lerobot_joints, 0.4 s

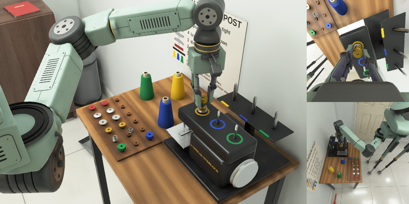R joints -59 105 74 101 72 102 65, 700 49 194, 0 0 -100, 93 -36 0, 24. Torso joints 578. Base. Camera 220 -506 715, 40 70 -59, 85 -52 -3
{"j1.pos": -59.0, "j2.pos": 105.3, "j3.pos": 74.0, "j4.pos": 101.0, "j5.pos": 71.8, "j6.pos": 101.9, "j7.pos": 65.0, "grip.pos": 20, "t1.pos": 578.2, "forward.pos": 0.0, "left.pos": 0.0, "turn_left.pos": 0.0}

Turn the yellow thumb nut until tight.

{"j1.pos": -59.3, "j2.pos": 105.6, "j3.pos": 74.3, "j4.pos": 101.3, "j5.pos": 71.2, "j6.pos": 101.4, "j7.pos": 115.6, "grip.pos": 15, "t1.pos": 578.5, "forward.pos": 0.0, "left.pos": 0.1, "turn_left.pos": 0.0}
